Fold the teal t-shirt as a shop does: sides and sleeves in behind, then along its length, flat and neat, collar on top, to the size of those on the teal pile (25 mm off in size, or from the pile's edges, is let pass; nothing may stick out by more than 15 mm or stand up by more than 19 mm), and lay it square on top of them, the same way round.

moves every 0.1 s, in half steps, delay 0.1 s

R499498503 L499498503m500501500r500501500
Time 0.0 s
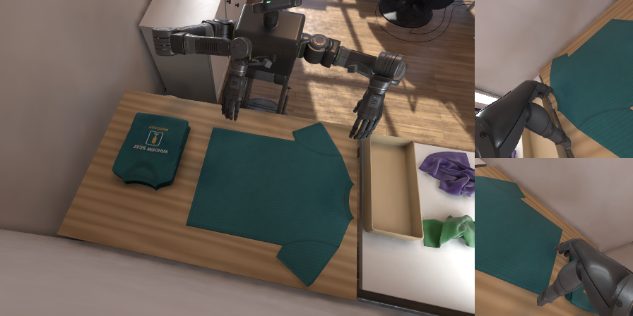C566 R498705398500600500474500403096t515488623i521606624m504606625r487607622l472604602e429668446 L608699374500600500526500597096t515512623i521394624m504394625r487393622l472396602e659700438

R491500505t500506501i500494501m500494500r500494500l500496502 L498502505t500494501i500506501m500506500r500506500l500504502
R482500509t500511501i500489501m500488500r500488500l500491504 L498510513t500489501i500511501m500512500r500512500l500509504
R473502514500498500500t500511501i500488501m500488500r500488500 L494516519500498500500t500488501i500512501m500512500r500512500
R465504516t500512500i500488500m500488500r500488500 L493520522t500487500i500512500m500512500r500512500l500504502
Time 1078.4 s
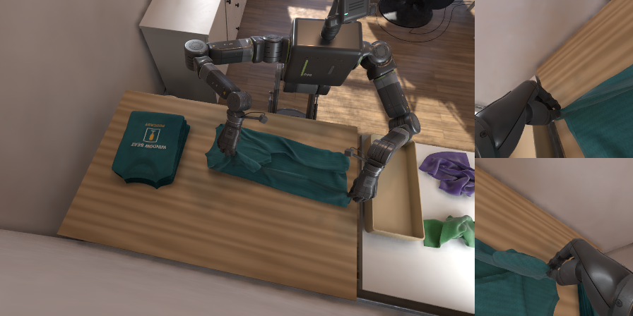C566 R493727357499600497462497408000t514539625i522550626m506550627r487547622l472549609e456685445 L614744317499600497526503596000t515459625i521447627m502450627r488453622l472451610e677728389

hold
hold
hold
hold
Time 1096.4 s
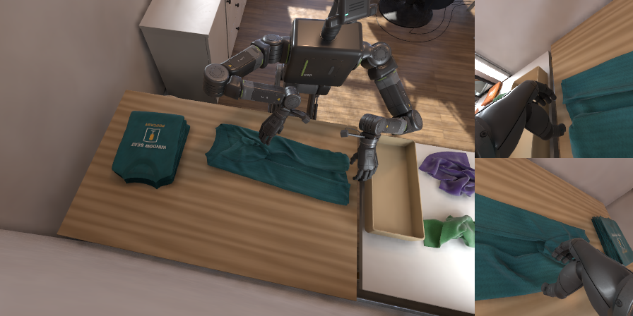C566 R538748386508599508429512431060t515509624i521584626m504584625r488585622l473586610e477683411 L623746345501600496493504600056t515489624i521418625m504418625r488417621l472415609e686735398

R462478493496488505500e465488541
R461482491496490502500
R463486490496492502500
R468492490497492504500
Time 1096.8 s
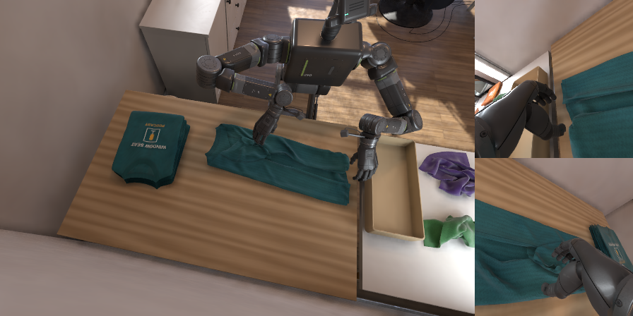C566 R529744383505600506435508424060t515509624i521584626m504584625r488585622l473586610e468681422 L623746345501600496493504600056t515489624i521418625m504418625r488417621l472415609e686735398

R481496494
hold
hold
R501496502
R499498503502498499500
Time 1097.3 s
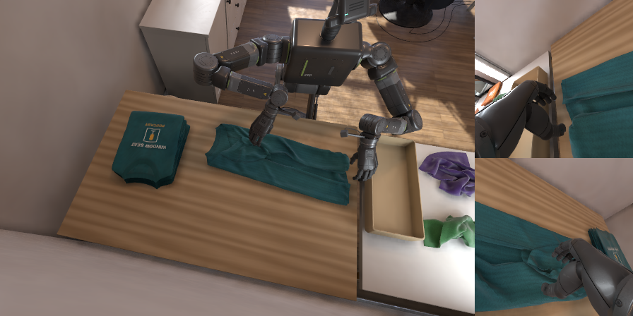C566 R526744382504600505437507423060t515509624i521584626m504584625r488585622l473586610e466682424 L623746345501600496493504600056t515489624i521418625m504418625r488417621l472415609e686735398

R487502505504494495500
R474506507506488494500
R469508510508484494500
R471510509511484494500
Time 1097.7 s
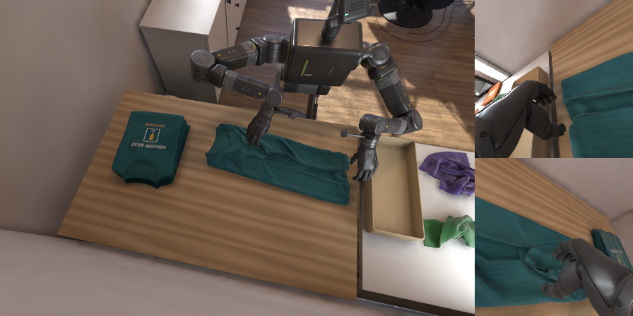C566 R522745384507599510443512419060t515509624i521584626m504584625r488585622l473586610e461684432 L623746345501600496494504600056t515489624i521418625m504418625r488417621l472415609e686735398

R474512507511484494500
R478512505508484494500
R480512506508484494500
R480514506511484494500
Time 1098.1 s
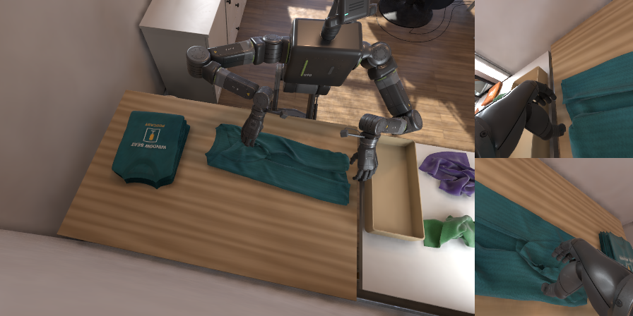C566 R517748385509598517453520414060t515509624i521584626m504584625r488585622l473586610e458687439 L623746345501600496493504600056t515489624i521418625m504418625r488417621l472415609e686735398

R482516505509486495500
R485516506507488496500
R485516506507488496500
R489516506505488497500
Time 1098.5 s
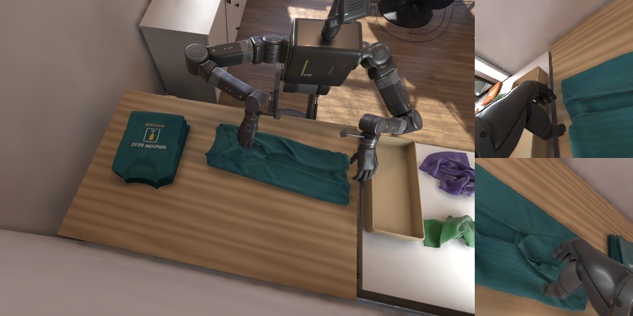C566 R514752386511596525463527411060t515509624i521584626m504584625r488585622l473586610e455690444 L623746345501600496493504600056t515489624i521418625m504418625r488417621l472415609e686735398

R493516504504492500500
R497516504504494500500
R500514504
R501512506
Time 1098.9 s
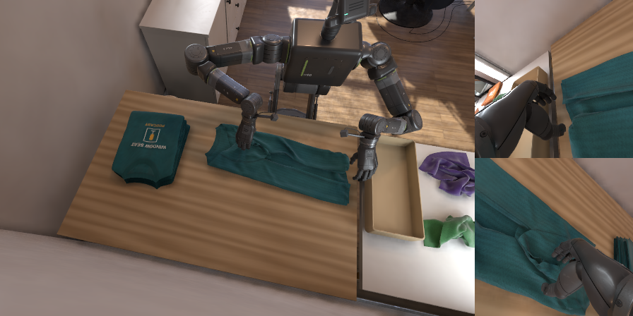C566 R512756387510595529468531410060t515509624i521584626m504584625r488585622l473586610e455691446 L623746345501600496493504600056t515489624i521418625m504418625r488417621l472415609e686735398

R503506510
R502502512e500494504
R503498514502500499500
R505496518
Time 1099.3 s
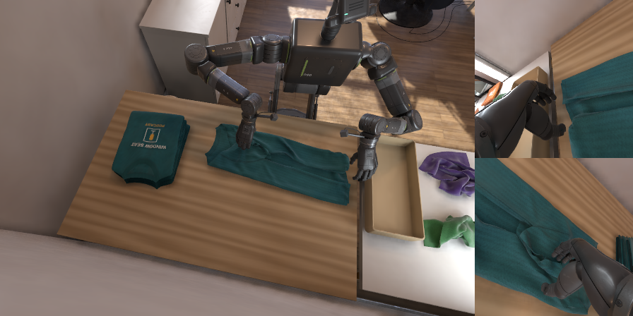C566 R512757388510595529469531410060t515509624i521584626m504584625r488585622l473586610e455692447 L623746345501600496494504600056t515489624i521418625m504418625r488417621l472415609e686735398

R505498522504500498500
R505498522
R504498520504500498500
R504498520504500500500
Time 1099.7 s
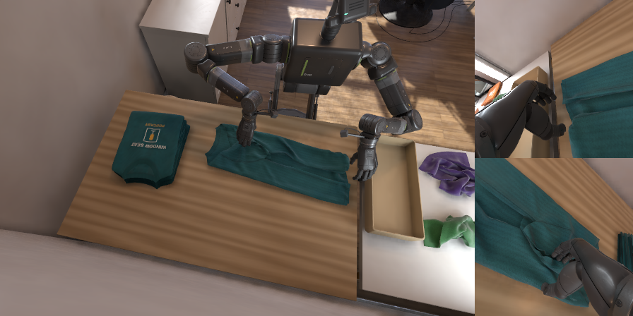C566 R513757393511594531469533411060t515509624i521584626m504584625r488585622l473586610e454692449 L623746345501600496493504600056t515489624i521418625m504418625r488417621l472415609e686735398

R506496520504500500500
R505496518504500498500
R503496519505500497500
R503496519506500499500
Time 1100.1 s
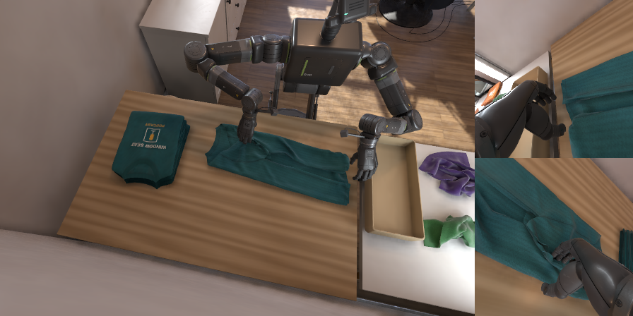C566 R514757397513593535469537412060t515509624i521584626m504584625r488585622l473586610e453692451 L623746345501600496493504600056t515489624i521418625m504418625r488417621l472415609e686735398

R505494518504500500500
R505494518504500498500
R503494519505500497500
R502494517
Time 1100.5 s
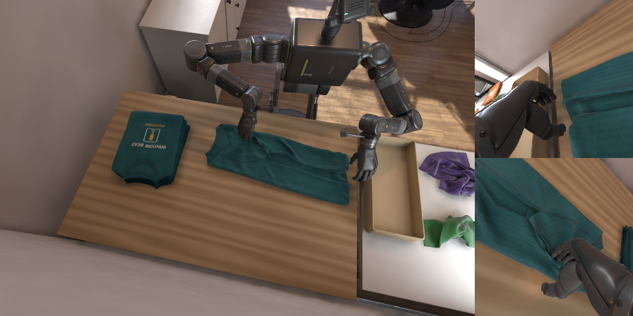C566 R514756400513592538470540414060t515509624i521584626m504584625r488585622l473586610e453692452 L623746345501600496493504600056t515489624i521418625m504418625r488417621l472415609e686735398

hold
R502498504
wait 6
R501496502
R501486502498500501500
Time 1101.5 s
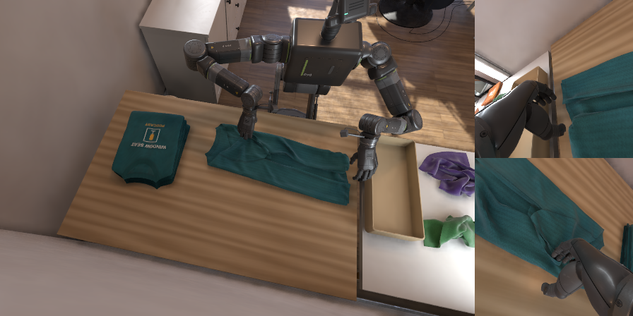C566 R515756402514591539470542414060t515509624i521584626m504584625r488585622l473586610e453693453 L623746345501600496493504600056t515489624i521418625m504418625r488417621l472415609e686735398

R502476499495500503500
R500472496493500504500
R498470492492498502500
R496468488490496503500
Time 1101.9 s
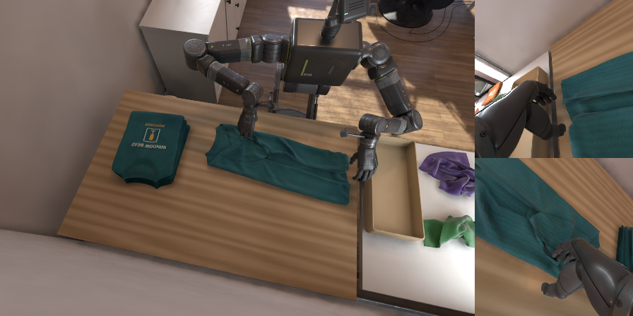C566 R514752401512592536469538413060t515509624i521584626m504584625r488585622l473586610e453692454 L623746345501600496493504600056t515489624i521418625m504418625r488417621l472415609e686735398

R493468483488494504500
R490468476488492504500
R485468472488492502500
R482468466486490503500
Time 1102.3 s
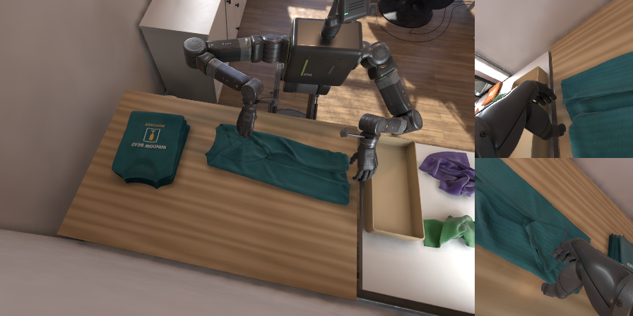C566 R512746397509595529473531409060t515509624i521584626m504584625r488585622l473586610e453691455 L623746345501600496493504600056t515489624i521418625m504418625r488417621l472415609e686735398

R481470465487490505500
R481470465487490505500
R481468465486490503500
R484468465488488502500
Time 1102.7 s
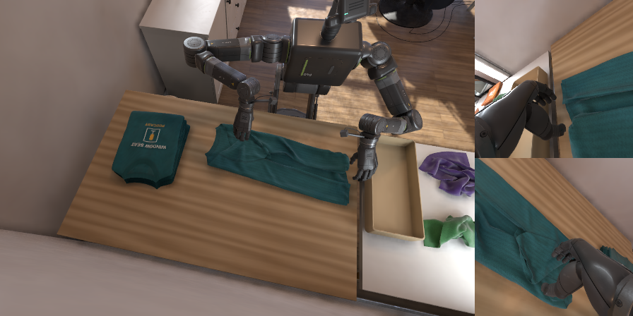C566 R508740389504598520479521405060t515509624i521584626m504584625r488585622l473586610e453691457 L623746345501600496493504600056t515489624i521418625m504418625r488417621l472415609e686735398

R488468468491488500500
R490470472494486501500
R490472472492486502500
R491474475494488501500
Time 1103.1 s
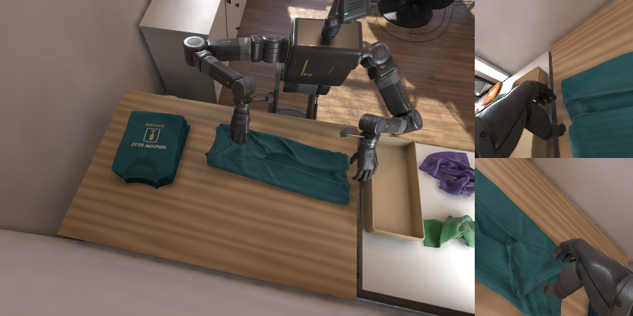C566 R505733381502599514488514402060t515509624i521584626m504584625r488585622l473586610e453690457 L623746345501600496493504600056t515489624i521418625m504418625r488417621l472415609e686735398

R491476478494490501500
R492480481494492501500e504490500
R494484485496494500500
R498488492
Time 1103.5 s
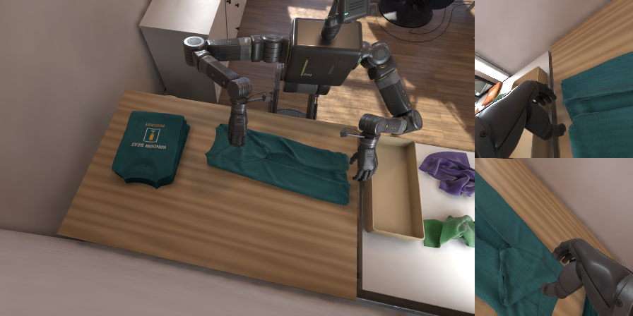C566 R502729376500600509496509401060t515509624i521584626m504584625r488585622l473586610e453689456 L623746345501600496493504600056t515489624i521418625m504418625r488417621l472415609e686735398

R500496500500498500500
hold
hold
R494502510498502501500t500504500i500498500m500497500r500497500l500499500
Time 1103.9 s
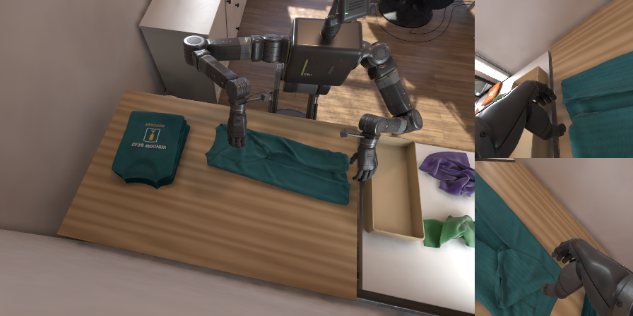C566 R502728374500600509498509400060t515509624i521584626m504584625r488585622l473586610e453688456 L623746345501600496493504600056t515489624i521418625m504418625r488417621l472415609e686735398

R484506517497504499500t500510500i500492500m500492500r500492500l500493500
R478510523498504496500t500511500i500488500m500489500r500489500l500490500
R475514525498506496500t500505500i500498500m500499500r500495500l500495499
R474518527498506496500t501515498i500493499m500497500r500495500l500495499
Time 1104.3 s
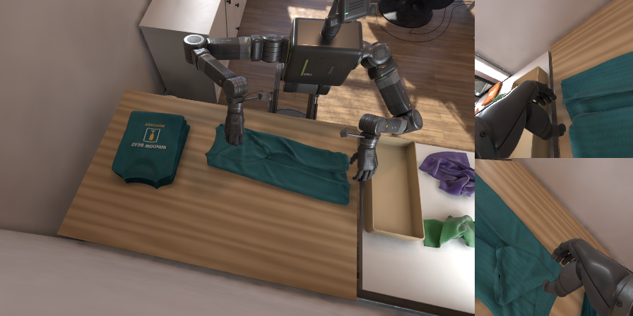C566 R498730378502600507495507400042t515519624i521575626m504575625r488576622l473578610e452692463 L623746345501600496493504600056t515489624i521418625m504418625r488417621l472415609e686735398

R473520530496506497500t500502500i500497500m500497500l500499500
R473522530496508497500t500505499i500494499m500496499l500498500
R476526531496508497500t501515496i500488498m500493499
R476530531496508497500t499497500i501500500m500499500
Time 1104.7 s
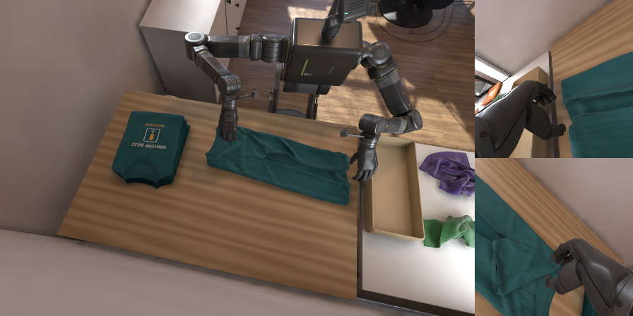C566 R493734383504600505491505401033t516524624i521572625m504573625r488573622l473576609e452696472 L623746345501600496493504600056t515489624i521418625m504418625r488417621l472415609e686735398

R477532530498508496500t499493502i500504501
R480534531498508496500e509526552
R485534531497508495500e511528551
R488534529494508494500
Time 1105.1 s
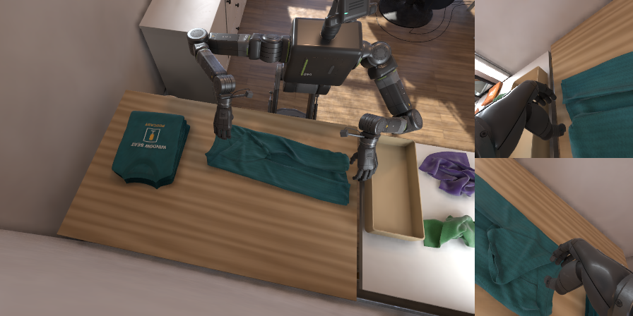C566 R487743390508600502484503401035t515522625i521572625m504572625r488573622l473575609e454703486 L623746345501600496493504600056t515489624i521418625m504418625r488417621l472415609e686735398

R489538531496510493500
R493540529496508493500
R495538521496508493500
R498536513497506495500
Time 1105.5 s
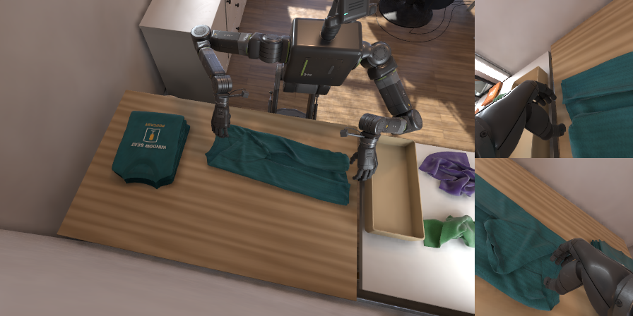C566 R485750396512599499479502402036t515521625i521572625m504572625r488573622l473575609e456706494 L623746345501600496494504600056t515489624i521418625m504418625r488417621l472415609e686735398

R499532507498504496500
R499530503e505508504
R502524499
R502512499
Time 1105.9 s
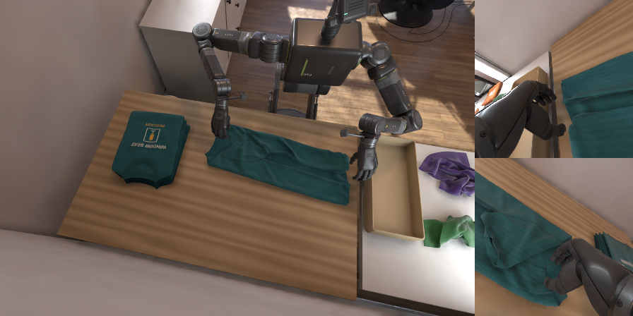C566 R484758397516599497475501403036t515521625i521572625m504572625r488573622l473575609e457707497 L623746345501600496493504600056t515489624i521418625m504418625r488417621l472415609e686735398

R503502501
hold
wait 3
R502498499
R501498497
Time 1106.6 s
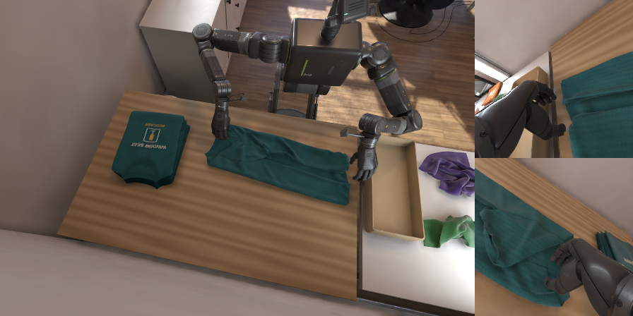C566 R485760397515599497475501403036t515521625i521572625m504572625r488573622l473575609e457707497 L623746345501600496493504600056t515489624i521418625m504418625r488417621l472415609e686735398

hold
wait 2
R503500501
R503504501
R503508501
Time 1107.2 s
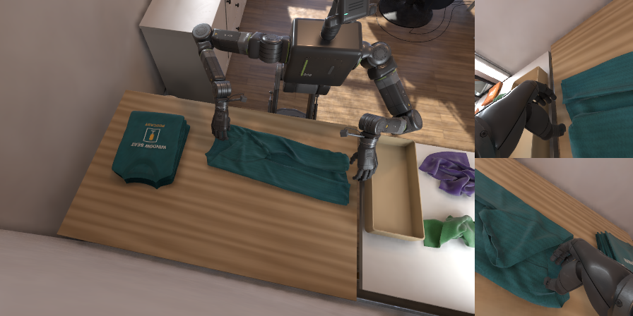C566 R485760397515599497475501403036t515521625i521572625m504572625r488573622l473575609e457707497 L623746345501600496493504600056t515489624i521418625m504418625r488417621l472415609e686735398

R502512499
R504512498
R504510500
R503508501
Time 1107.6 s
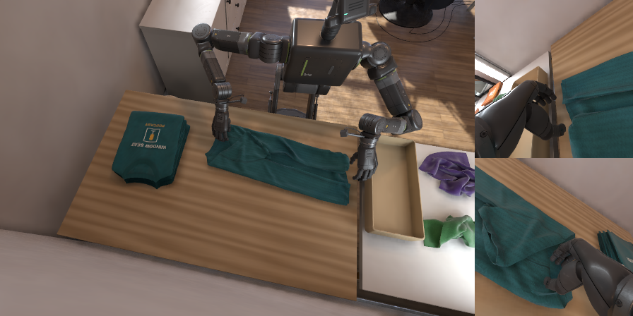C566 R485763397515599497476501403036t515521625i521572625m504572625r488573622l473575609e457706496 L623746345501600496493504600056t515489624i521418625m504418625r488417621l472415609e686735398

R503508501
hold
hold
hold
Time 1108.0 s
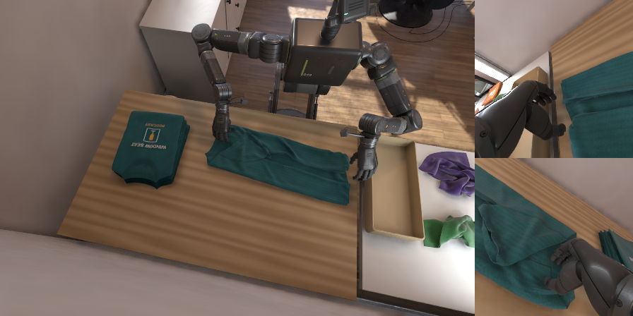C566 R485764397515599497475501403036t514521625i521572625m504572625r488573622l473575609e457706496 L623746345501600496493504600056t515489624i521418625m504418625r488417621l472415609e686735398

hold
Rt500492500
Rt497477500
Rt497480501
Rt497483501
Rt497486498
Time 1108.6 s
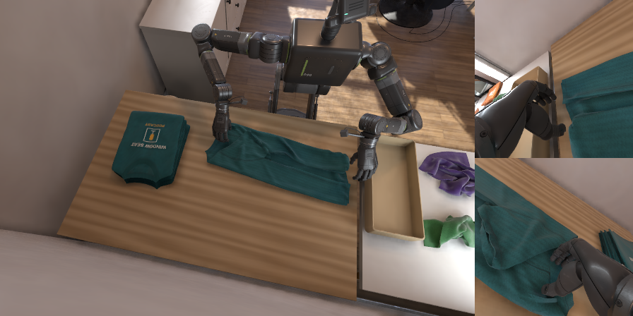C566 R485764397515599497475501403053t513504626i521572625m504572625r488573622l473575609e457706496 L623746345501600496493504600056t515489624i521418625m504418625r488417621l472415609e686735398

Rt498489498
hold
hold
hold
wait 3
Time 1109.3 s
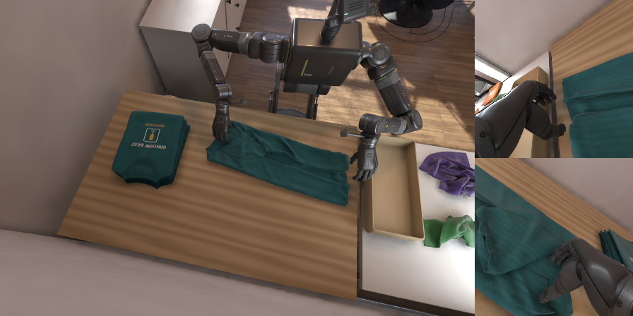C566 R485764397515599497475501403063t511494624i521572625m504572625r488573622l473575609e457706496 L623746345501600496493504600056t515489624i521418625m504418625r488417621l472415609e686735398

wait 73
R501502502502500499500
R501504502504500500500
R503504501506500499500m500501501
R503506501
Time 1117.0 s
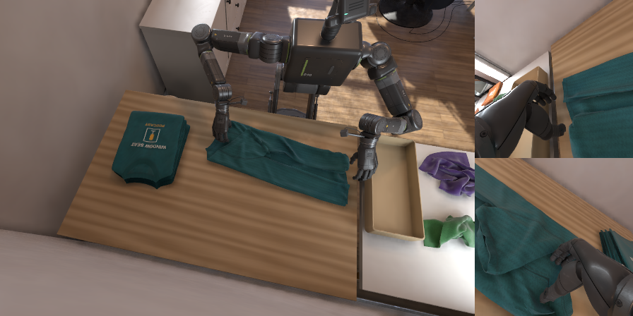C566 R485764397516599498476502403064t511493624i521572625m504572624r488573622l473575609e457706495 L623746345501600496493504600056t515489624i521418625m504418625r488417621l472415609e686735398

R501506502504500498500
hold
hold
Rt498492497
Rt498489496
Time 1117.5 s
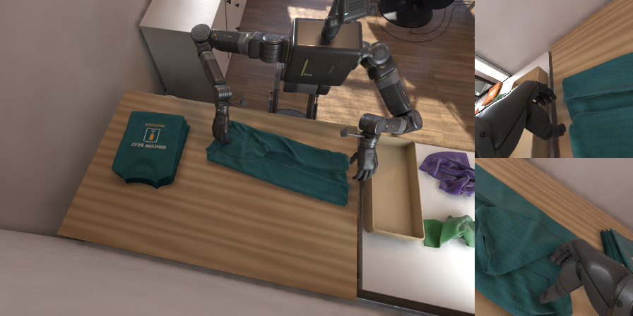C566 R485764396516599499476504403064t511493624i521572625m504571624r488572621l473575609e456705494 L623746345501600496493504600056t515489624i521418625m504418625r488417621l472415609e686735398

hold
hold
hold
hold
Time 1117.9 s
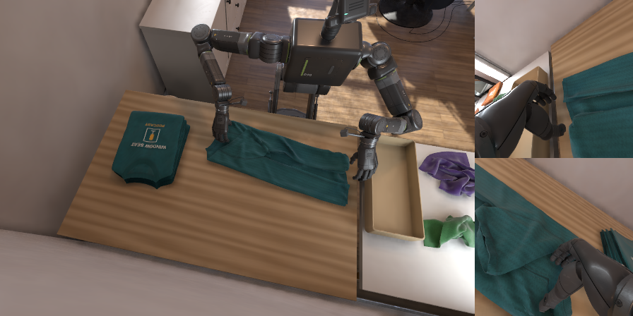C566 R485764396516599499476503403074t509482620i521572625m504571624r488572621l473575609e456705494 L623746345501600496493504600056t515489624i521418625m504418625r488417621l472415609e686735398

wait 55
R502508504500500500500
R502508504496500502500
R503508505496500502500r500501500
R502508504496502500500
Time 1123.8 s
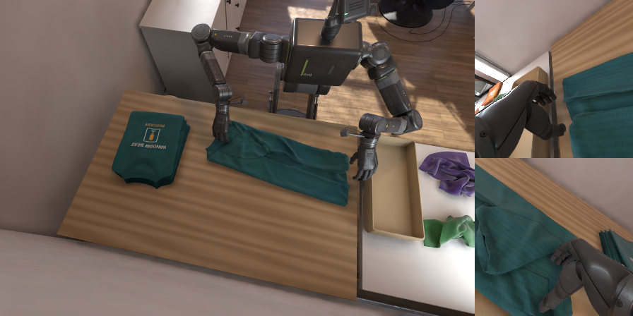C566 R485764397515599496476500403075t509482620i521572625m504571624r488572621l473575609e457706495 L623746345501600496493504600056t515489624i521418625m504418625r488417621l472415609e686735398

hold
hold
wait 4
Ri500508500m500508501r500508500l500506500
Ri500515501m500513502r500515501l503503500
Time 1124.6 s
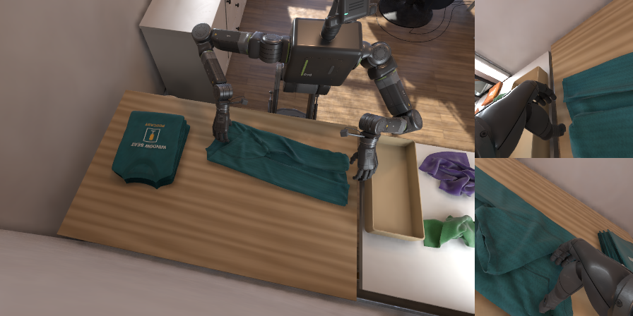C566 R485764396515599495475499403075t509482620i521572625m504571624r488573621l473575609e457706496 L623746345501600496493504600056t515489624i521418625m504418625r488417621l472415609e686735398

Ri500515500m500513502r500515501l502502500
Ri500514499m500514501r500514500l501501501
Ri500509499m500513501
Rm500512501l500503500
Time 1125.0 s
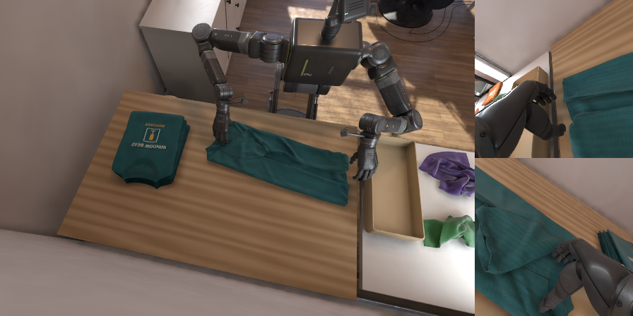C566 R485764397515599495475499403088t509482620i521590625m504581625r488588622l475580610e457706496 L623746345501600496493504600056t515489624i521418625m504418625r488417621l472415609e686735398

Rl500505500
hold
Rl499504500
Rl499506499
Rl499506498
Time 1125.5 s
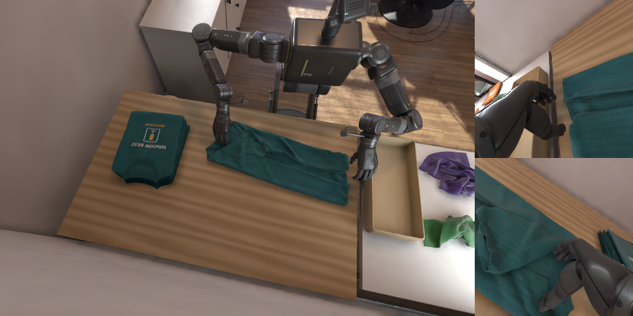C566 R485764397515599495475499403091t509483620i521593625m505584624r488593622l474587610e457706496 L623746345501600496493504600056t515489624i521418625m504418625r488417621l472415609e686735398

Rl499506498
hold
R500504500l499501500
Rl500501500
R500504500
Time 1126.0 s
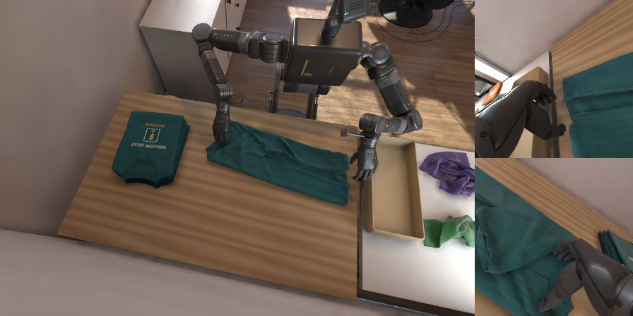C566 R485764397515599495475499403091t509483620i521593625m505585625r488593622l472593608e457706496 L623746345501600496493504600056t515489624i521418625m504418625r488417621l472415609e686735398

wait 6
Ri500493500m499493501r500493500l499498501
Ri500485501m499490501r500486500l497499500
hold
Ri500492500l498501499
Rl498504499
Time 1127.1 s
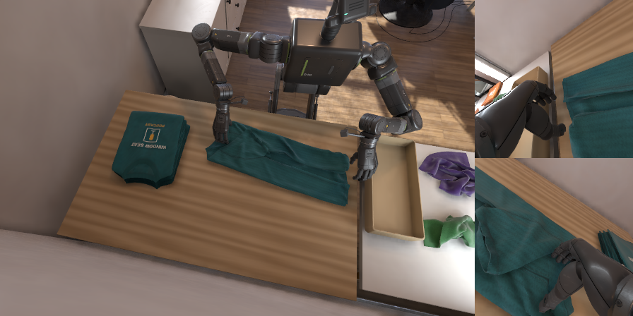C566 R485764396515599495475499403082t509482620i521580626m504577625r488581622l471590609e457706496 L623746345501600496493504600056t515489624i521418625m504418625r488417621l472415609e686735398

hold
hold
hold
Rl500501500
